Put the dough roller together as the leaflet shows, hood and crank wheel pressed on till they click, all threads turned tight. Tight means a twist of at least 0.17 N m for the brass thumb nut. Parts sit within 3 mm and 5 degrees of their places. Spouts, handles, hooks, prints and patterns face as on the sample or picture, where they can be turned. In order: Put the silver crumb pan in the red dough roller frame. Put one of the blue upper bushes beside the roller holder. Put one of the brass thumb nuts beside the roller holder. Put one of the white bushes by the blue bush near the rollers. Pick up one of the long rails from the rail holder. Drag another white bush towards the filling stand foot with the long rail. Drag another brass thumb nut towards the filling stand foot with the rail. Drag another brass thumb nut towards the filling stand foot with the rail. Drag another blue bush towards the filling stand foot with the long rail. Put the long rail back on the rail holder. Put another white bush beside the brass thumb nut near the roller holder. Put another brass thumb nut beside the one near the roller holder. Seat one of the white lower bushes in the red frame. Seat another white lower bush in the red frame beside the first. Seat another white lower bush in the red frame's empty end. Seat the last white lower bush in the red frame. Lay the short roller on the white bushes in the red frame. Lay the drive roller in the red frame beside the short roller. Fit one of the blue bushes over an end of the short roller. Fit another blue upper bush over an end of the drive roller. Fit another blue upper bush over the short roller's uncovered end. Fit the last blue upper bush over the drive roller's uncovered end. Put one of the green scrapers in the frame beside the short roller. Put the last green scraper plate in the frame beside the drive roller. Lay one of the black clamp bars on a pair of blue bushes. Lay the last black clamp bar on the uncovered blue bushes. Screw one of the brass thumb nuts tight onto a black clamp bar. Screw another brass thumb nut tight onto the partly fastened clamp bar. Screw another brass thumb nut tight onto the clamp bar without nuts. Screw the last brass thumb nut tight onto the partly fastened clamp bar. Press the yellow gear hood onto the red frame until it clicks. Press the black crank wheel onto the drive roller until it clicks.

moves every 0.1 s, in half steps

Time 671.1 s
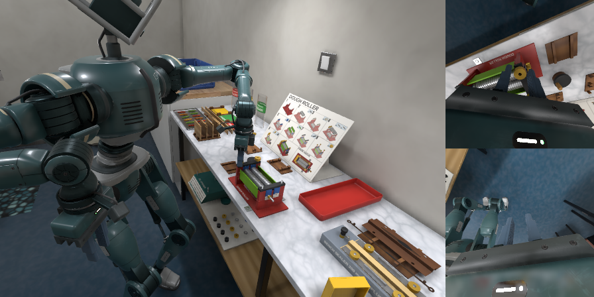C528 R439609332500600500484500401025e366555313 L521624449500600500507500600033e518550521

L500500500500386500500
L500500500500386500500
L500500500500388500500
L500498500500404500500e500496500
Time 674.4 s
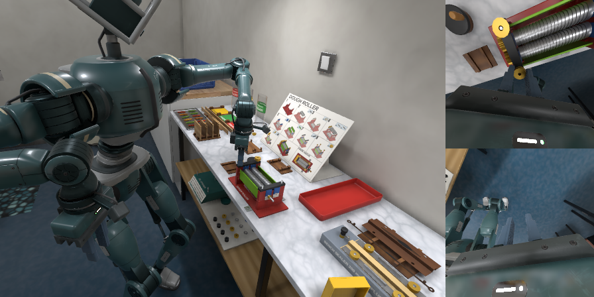C528 R439609333500600500484500401025e366555313 L521624449500600500475500403023e518548521

L499500497500614500500
L499500497500614500500e501494498
L498500499500612500500
L498500499500596500500
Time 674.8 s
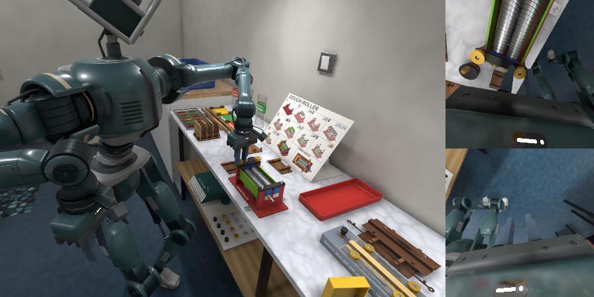C528 R439609332500600500484500401025e366555313 L521624449500600500413500451023e518547521

L498500499500574500510
L498500499500542500500
L498500499500516500500
L500500500
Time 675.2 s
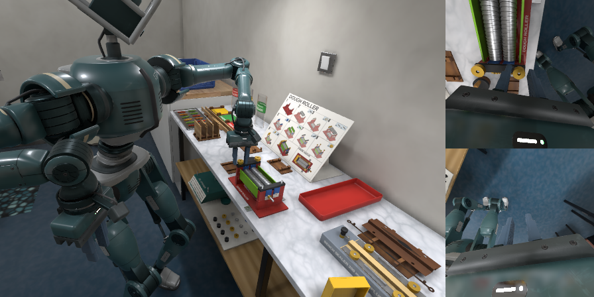C528 R439609332500600500484500401025e366555313 L520624449500600500403500476033e518548521

L502500501500496500500
L500500500500472500500
L500500500500444500500e500496500
L500500500500414500500
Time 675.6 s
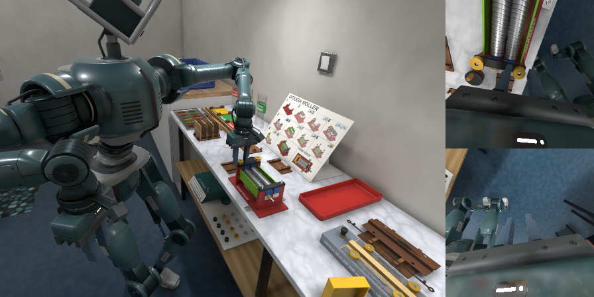C528 R439609332500600500484500401025e366555313 L521624449500600500413500450033e518548521

L500500500500396500500
L500500500500388500500e501500498
L500500500500386500500
L500500500500386500500
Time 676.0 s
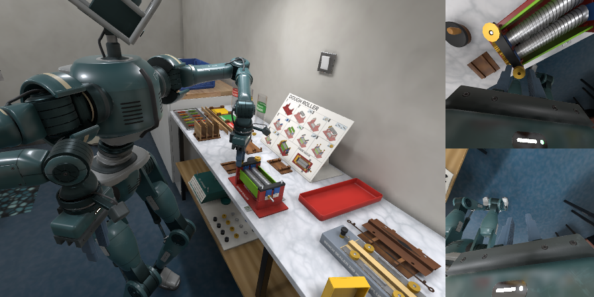C528 R439609332500600500484500401025e366555313 L521624449500600500476501403033e518548520

L500500500499386502500
L502500501497384501500e498500499
L500500500500386500500
L500500500500388500500
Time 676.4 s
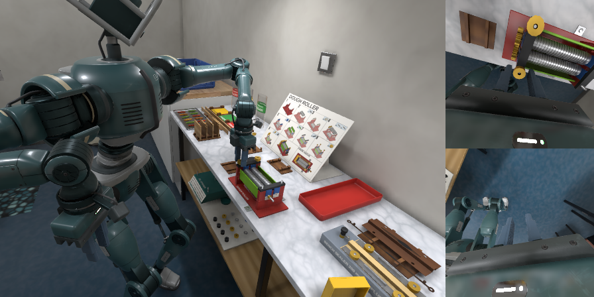C528 R439609332500600500484500401025e366556313 L521624449500600500555500417033e518548521

L500500500500386500500
L499500502500384500500
L500500500500386500500e501500498
L500500500500386500500
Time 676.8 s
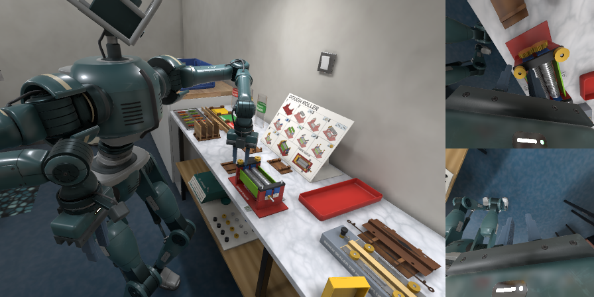C528 R439609332500600500484500401025e366556313 L521624449500600500599500485033e518549521

L500500500500386500500
L500500500500386500500e500502500
L500500500498386499500
L500500500498384499500
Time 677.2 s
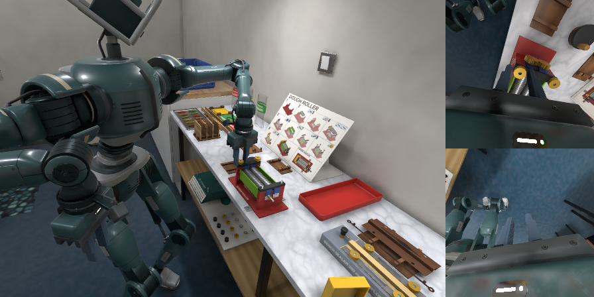C528 R439609332500600500484500401025e366555313 L521624449500600500578500563033e518550521

L500500500500384500500e501502498
L500500500500386500500
L500500500500386500500
L500500500499388502500e499502502
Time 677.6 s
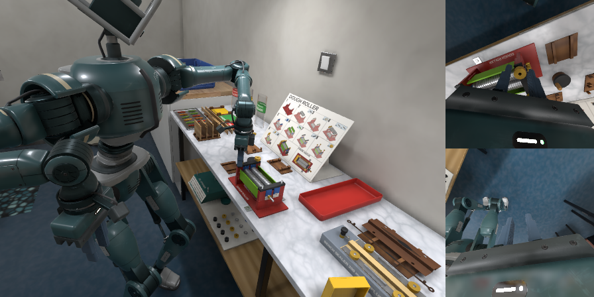C528 R439609332500600500484500401025e366555313 L521624449500600500507500600033e518551522

L500500500499386502500
L500500500500386500500
L500500500500390500500e500500500
L500498500500404500500
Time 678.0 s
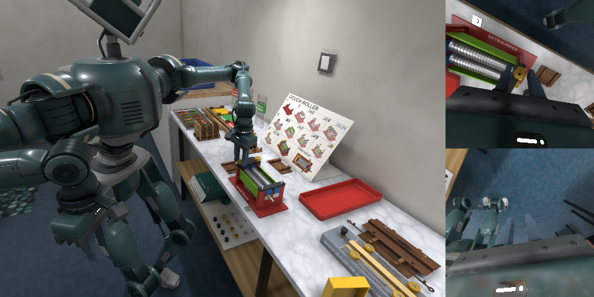C528 R439609332500600500484500401025e366555313 L521624449500600500433500574033e518551522

L500500500500424500467
L500500500500458500500
L500500500500484500500
hold
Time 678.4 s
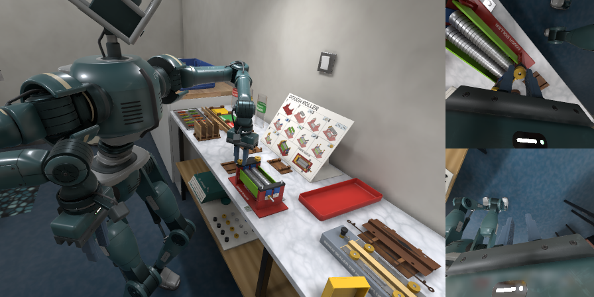C528 R439609332500600500484500401025e366555313 L521624449500600500415500553023e518551522

hold
hold
L500500500500528500500
L500500500500560500500
L500500500500586500500e500492500
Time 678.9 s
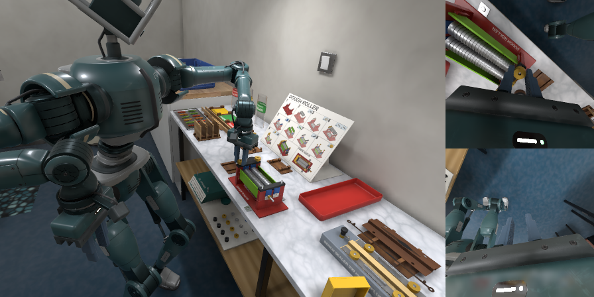C528 R439609332500600500484500401025e366555313 L521624449500600500428500569023e518552522

L500500500500604500500
L500500500500612500500
L502500501500614500500
L502500501501614498500e500496500
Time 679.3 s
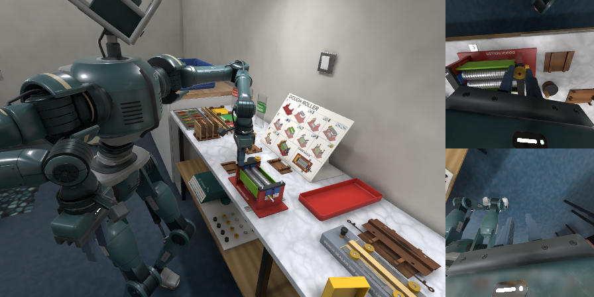C528 R439609332500600500484500401025e366555313 L521624449500600500497500600023e518551522

L503500499501614498500
L503500499501614498500
L503500499501616498500e501492496
L503500499501616498500
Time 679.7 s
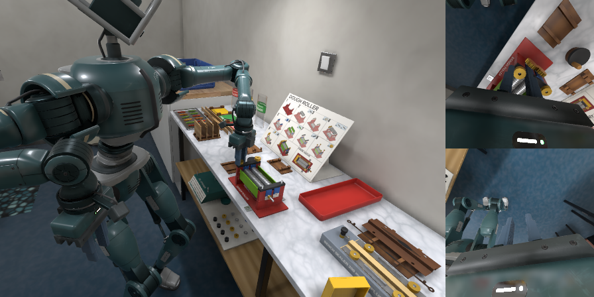C528 R439609333500600500484500401025e366555313 L521624449500600500572500570023e518550521

L501500498501614498500
L501500498501614498500
L501500498501616498500e501494496
L501500496501616498500
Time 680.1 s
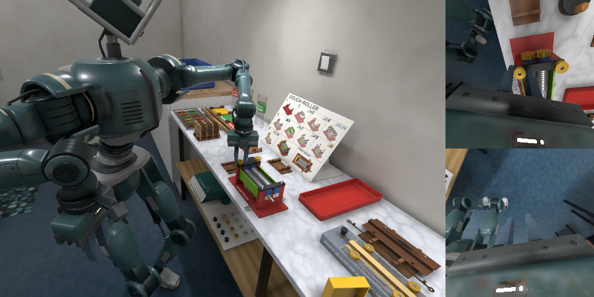C528 R439609333500600500484500401025e366555313 L521624449500600501600500494023e518549521

L501500496499614497500
L501500496498616499500
L501500498498616499500e499494496
L501500498498614499500
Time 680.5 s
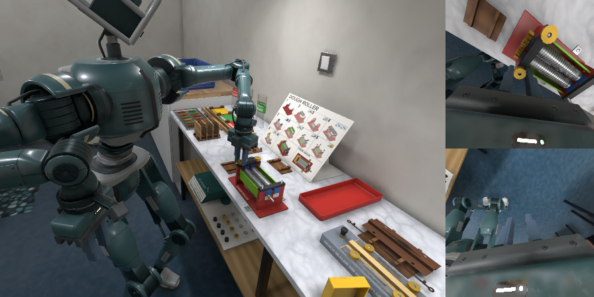C528 R439609333500600500484500401025e366556313 L521624449500600501563501422023e518549521

L499500497500614500500
L499500497500614500500
L499500497500616500500e501494496
L499500497500616500500
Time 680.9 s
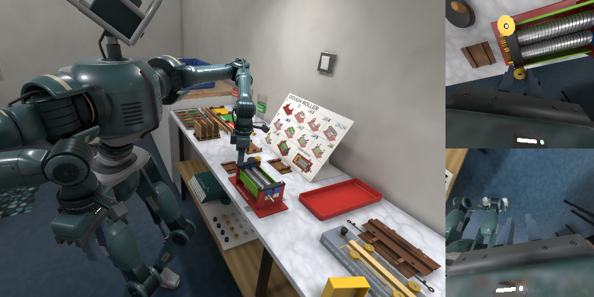C528 R439609333500600500484500401025e366556313 L521624449500600501485501401023e518548521

L499500497500614500500
L499500497500614500500
L499500497500612500500e501492496
L498500499500598500500
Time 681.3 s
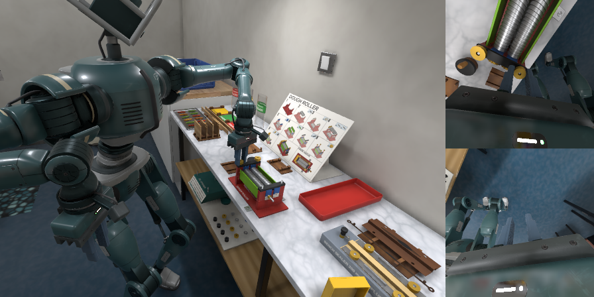C528 R439609333500600500484500401025e366556313 L521624449500600500418500443023e518548520

L498500499500574500510
L498500499500542500500
L500500500500516500500
L500500500
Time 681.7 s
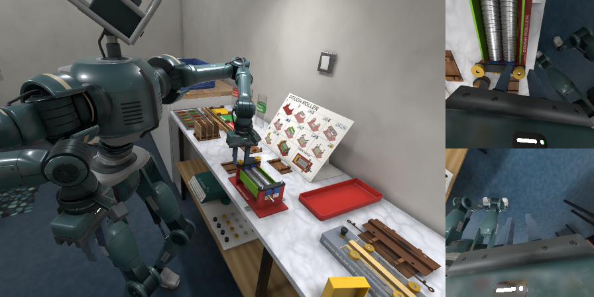C528 R439609332500600500484500401025e366555313 L521624449500600500403500476033e518547520

L500500500500496500500
L500500500500472500500
L500500500500444500500
L500500500500414500500
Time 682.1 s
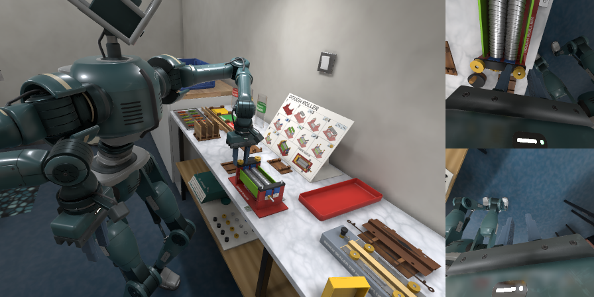C528 R439609332500600500484500401025e366555313 L521624449500600500410500457033e518548520

L500500500500394500500e501498498
L500500500500386500500
L500500500498386499500
L500500500498384499500
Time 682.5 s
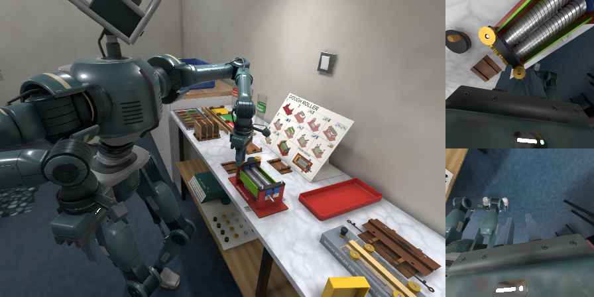C528 R439609332500600500484500401025e366555313 L521624449500600500467500406033e518548521

L500500500500384500500e501500498
L500500500499386502500
L500500500499384502500
L500500500500384500500
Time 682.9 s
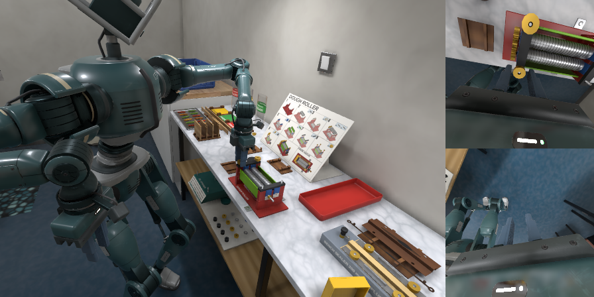C528 R439609332500600500484500401025e366555313 L521624449500600500548500412033e518549521

L500500500500384500500e500500500
L500500500500384500500
L500500500500384500500
L500500500500386500500e500502500
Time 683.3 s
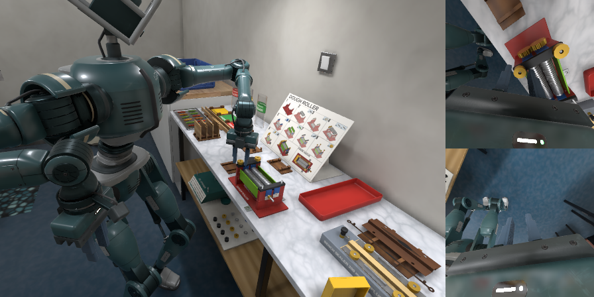C528 R439609332500600500484500401025e366555313 L521624449500600500597500477033e518549521

L502500501500386500500
L500500500500384500500
L500500500500384500500e500500500
L500500500498384499500
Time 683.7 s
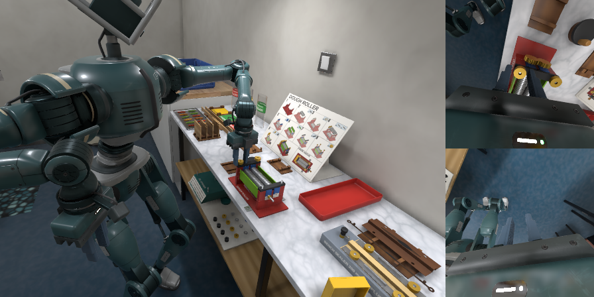C528 R439609332500600500484500401025e366555313 L521624449500600500582500557033e518550521

L500500500500384500500
L500500500500386500500
L500500500500386500500e500502500
L500500500500384500500
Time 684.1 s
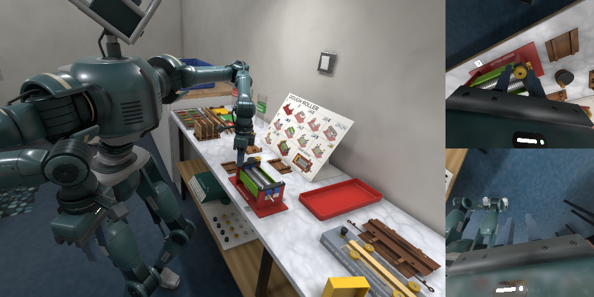C528 R439609332500600500484500401025e366555313 L521624449500600500513500599033e518551521

L500500500500384500500
L500500500500384500500e501498498
L500500500500388500500
L500500500500404500500
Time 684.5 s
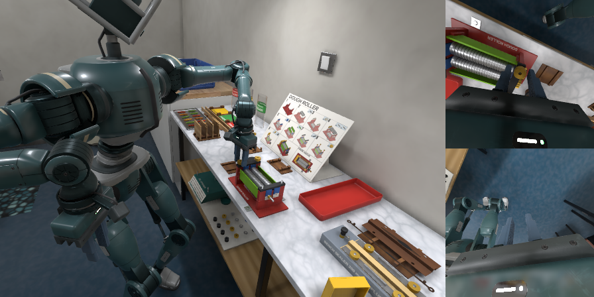C528 R439609332500600500484500401025e366555313 L521624449500600501436500577033e518551521

L500500500499424502466
L500500500500456500500
L500500500500484500500
hold
